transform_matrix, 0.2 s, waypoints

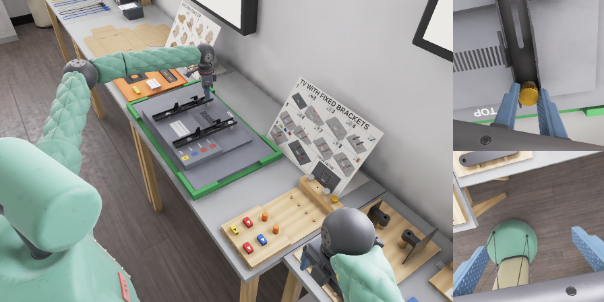R 519 -293 290, 0 0 -100, 0 -100 0, 110. L 805 709 92, 0 -1 -100, 38 92 -1, 24. Camera 161 -462 1019, 39 61 -69, 84 -54 0
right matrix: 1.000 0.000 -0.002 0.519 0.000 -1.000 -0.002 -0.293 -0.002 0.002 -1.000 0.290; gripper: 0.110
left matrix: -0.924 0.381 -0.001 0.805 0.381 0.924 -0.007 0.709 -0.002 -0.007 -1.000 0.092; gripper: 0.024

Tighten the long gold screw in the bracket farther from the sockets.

right matrix: 1.000 0.000 -0.001 0.519 0.000 -1.000 -0.001 -0.293 -0.001 0.001 -1.000 0.290
left matrix: -0.924 0.383 -0.001 0.805 0.383 0.924 -0.007 0.709 -0.002 -0.007 -1.000 0.092; gripper: 0.014
